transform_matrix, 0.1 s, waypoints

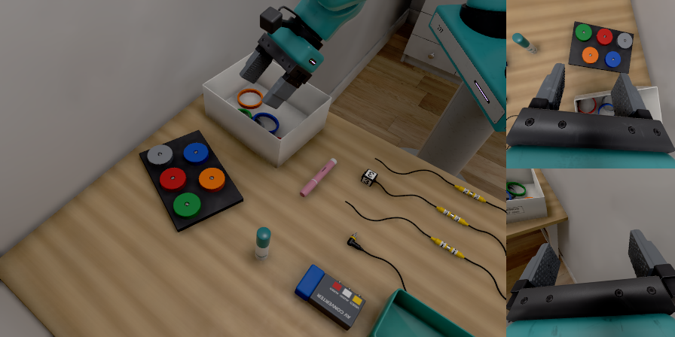R 555 -139 273, 90 14 -42, 32 -85 42, 94. L 787 329 246, 64 31 -70, 42 -91 -1, 64. Camera 860 807 677, -8 -58 -81, -99 10 3
right matrix: 0.298 0.325 0.898 0.555 0.514 -0.847 0.136 -0.139 0.804 0.421 -0.420 0.273; gripper: 0.094
left matrix: 0.641 0.422 0.641 0.787 0.291 -0.906 0.306 0.329 0.710 -0.009 -0.704 0.246; gripper: 0.064

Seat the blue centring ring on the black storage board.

right matrix: 0.298 0.325 0.897 0.555 0.514 -0.847 0.136 -0.139 0.804 0.421 -0.420 0.273
left matrix: 0.644 0.421 0.638 0.815 0.291 -0.907 0.304 0.337 0.707 -0.010 -0.707 0.202
